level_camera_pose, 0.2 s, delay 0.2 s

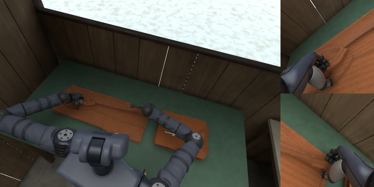R 120 1054 618, -1 100 -2, 31 2 95, 35, tips 15 22 124, 21 72 125, 4 72 125, -13 72 122, -28 74 109. L -367 1049 666, -2 100 -7, -24 -7 -97, 40, tips 15 -19 124, 21 -74 125, 4 -75 125, -12 -75 122, -28 -77 109. Base. Camera 1078, 6 80 60, 100 -7 0
R530763404499600498531502595035t500500500i500500500m500500500r500500500l500500500 L408762416498600493476493403040t500500500i500500500m500500500r500500500l500500500 B500500500

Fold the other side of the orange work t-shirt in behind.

R530764403498600497531503595020t500510499i500495499m500497499r500494500l500494500 L408762415498600492476491403040t500500501r500500499
